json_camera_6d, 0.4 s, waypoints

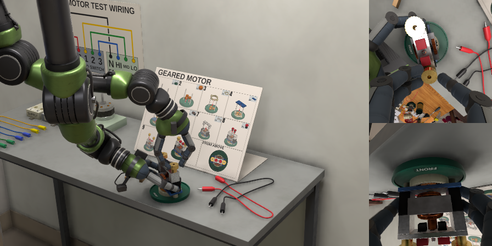R -50 163 1685, 75 39 54, -42 -34 84, 83, tips 0 -51 145, 12 49 146, -12 50 146. L -28 108 1628, 4 92 39, 99 -8 9, 22, tips 0 20 146, 12 -20 147, -12 -18 146. Base. Camera 855, -4 -92 -39
{"right": {"position": [-0.050, 0.163, 1.685], "rotation": [-0.507, 0.857, 0.090, -0.424, -0.339, 0.840], "gripper": 0.083, "thumb": [0.000, -0.051, 0.145], "index": [0.012, 0.049, 0.146], "middle": [-0.012, 0.050, 0.146]}, "left": {"position": [-0.028, 0.108, 1.628], "rotation": [-0.116, -0.380, 0.918, 0.993, -0.079, 0.093], "gripper": 0.022, "thumb": [0.000, 0.020, 0.146], "index": [0.012, -0.020, 0.147], "middle": [-0.012, -0.018, 0.146]}, "base": [0.000, 0.000, 0.000]}

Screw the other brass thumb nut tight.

{"right": {"position": [-0.050, 0.163, 1.684], "rotation": [-0.510, 0.855, 0.095, -0.423, -0.345, 0.838], "gripper": 0.069, "thumb": [0.000, -0.020, 0.142], "index": [0.012, 0.025, 0.144], "middle": [-0.012, 0.024, 0.144]}, "left": {"position": [-0.028, 0.108, 1.629], "rotation": [-0.159, -0.376, 0.913, 0.987, -0.094, 0.133], "gripper": 0.028, "thumb": [0.000, 0.022, 0.146], "index": [0.012, -0.022, 0.147], "middle": [-0.012, -0.022, 0.146]}, "base": [0.000, 0.000, 0.000]}
